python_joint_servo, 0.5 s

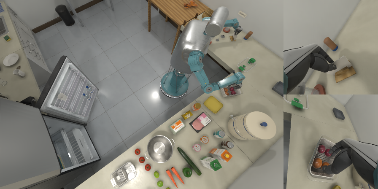R joints 51 23 -41 92 32 -89 28, 553 -158 739, -19 -6 -98, 96 19 -20, 49, tips 15 15 124, 21 79 125, 4 79 125. L joints 27 49 6 56 40 -44 2, 513 673 683, 12 7 -99, -86 -50 -14, 0, tips 15 -39 125, 17 -54 126, 6 -44 74. Torso joints 299. Base. Camera -55 -1005 1974, -19 31 -93, 92 39 -6
right.servo_j([0.887, 0.406, -0.713, 1.611, 0.558, -1.550, 0.482])
right.gripper.move(0.049)
right.move_thumb(0.015, 0.015, 0.124)
right.move_index(0.021, 0.079, 0.125)
right.move_middle(0.004, 0.079, 0.125)
left.servo_j([0.466, 0.853, 0.104, 0.977, 0.706, -0.771, 0.042])
left.gripper.move(0.000)
left.move_thumb(0.015, -0.039, 0.125)
left.move_index(0.017, -0.054, 0.126)
left.move_middle(0.006, -0.044, 0.074)
torso.move(0.299)
base.move(0.000, 0.000, 0.000)

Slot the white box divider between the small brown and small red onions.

right.move_thumb(0.015, 0.014, 0.124)
right.move_index(0.021, 0.078, 0.125)
left.servo_j([0.445, 0.904, 0.132, 1.095, 0.705, -0.879, 0.102])
left.move_thumb(0.016, -0.051, 0.119)
left.move_index(0.018, -0.041, 0.120)
left.move_middle(0.006, -0.044, 0.070)
